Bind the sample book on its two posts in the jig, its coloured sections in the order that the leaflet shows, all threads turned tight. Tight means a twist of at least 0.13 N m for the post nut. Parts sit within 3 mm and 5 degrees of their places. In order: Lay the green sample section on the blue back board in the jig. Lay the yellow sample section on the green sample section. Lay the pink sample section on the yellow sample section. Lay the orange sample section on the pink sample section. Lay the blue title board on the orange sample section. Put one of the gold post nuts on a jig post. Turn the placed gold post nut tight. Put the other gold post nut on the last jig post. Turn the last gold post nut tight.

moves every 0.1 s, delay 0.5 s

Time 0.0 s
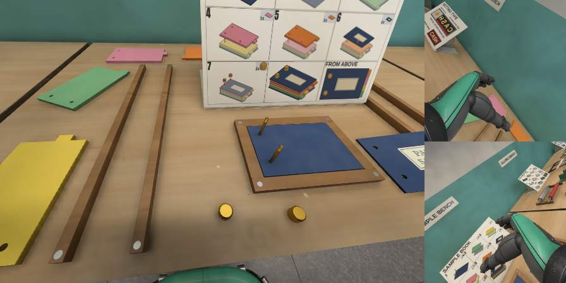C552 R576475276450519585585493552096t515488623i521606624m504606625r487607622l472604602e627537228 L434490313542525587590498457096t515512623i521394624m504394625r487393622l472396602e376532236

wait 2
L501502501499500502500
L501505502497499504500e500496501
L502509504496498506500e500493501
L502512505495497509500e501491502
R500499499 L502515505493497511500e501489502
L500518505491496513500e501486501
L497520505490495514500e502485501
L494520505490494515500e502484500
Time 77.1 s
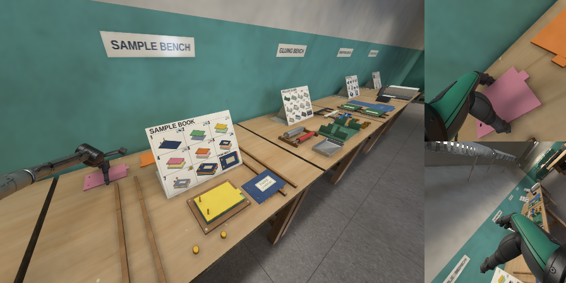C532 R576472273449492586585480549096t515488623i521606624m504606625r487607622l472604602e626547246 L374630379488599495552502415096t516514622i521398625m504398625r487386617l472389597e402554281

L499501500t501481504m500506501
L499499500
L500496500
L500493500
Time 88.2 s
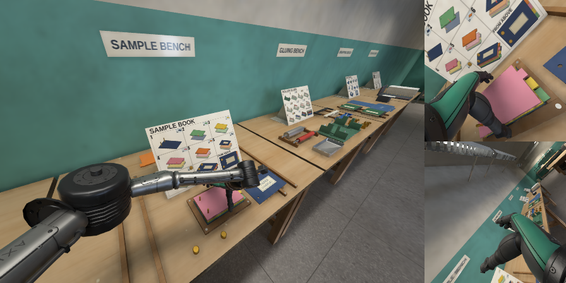C532 R576472273449492586585480549096t515488623i521606624m504606625r487607622l472604602e626547245 L509623342486599491552500415096t516521618i521385619m503386621r487378612l472384593e450557293

L500488500l500501501e498501500
L495479499
L488472496501500500500
L475470493502500501500
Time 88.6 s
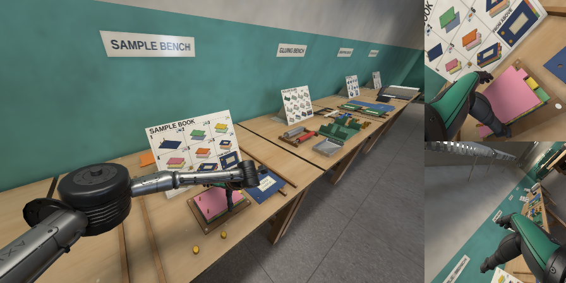C532 R576472273449492586585480549096t515488623i521606624m504606625r487607622l472604602e626547245 L509622342486599491552500415096t515520618i521386619m504386621r487383615l472386595e450557293

L460475489504500501500
L449482487505500501500e446489495
L444488486505500501500e443490490
L443492485505500501500e444492485
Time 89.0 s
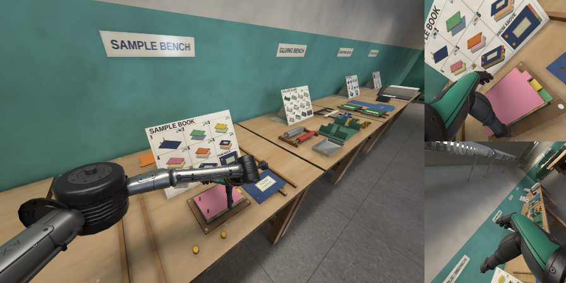C532 R576472273449492586585480549096t515488623i521606624m504606625r487607622l472604602e626547245 L507616342486599491552500415096t515521618i521386619m504386621r487385617l472388597e449557293

L444495485505500501500e446494480
L444494485505500501500e447493475
L443494486505500501500e447493469
L443494487507499502500e450494465
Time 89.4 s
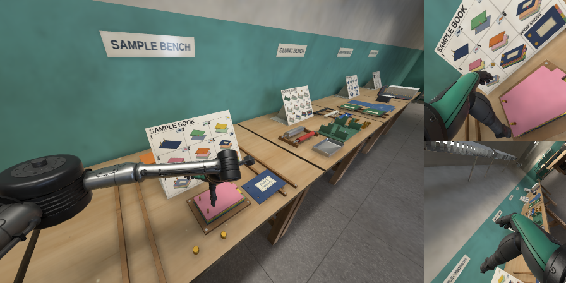C532 R576472273449492586585480549096t515488623i521606624m504606625r487607622l472604602e626547245 L490607338485599498552506415096t515521618i521386619m504386621r487385617l472388597e432552293

L443493488510499502500e455493461
L444493490512499503500e458494457
L445493492515498504500
L447492495517497504500
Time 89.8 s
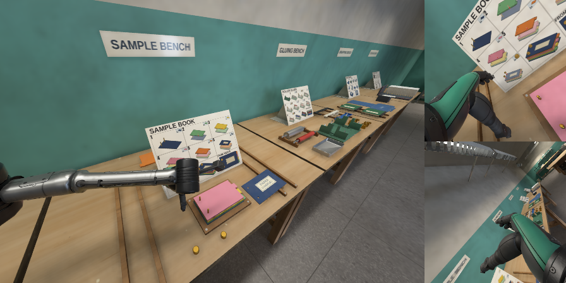C532 R576472273449492586585480549096t515488623i521606624m504606625r487607622l472604602e626547245 L467604332485599506551513415096t515521618i521386619m504386621r487385617l472388597e408549285

L451493497518497504500
L454493499519497505500
L455494499520498505500
L458494499518498504500
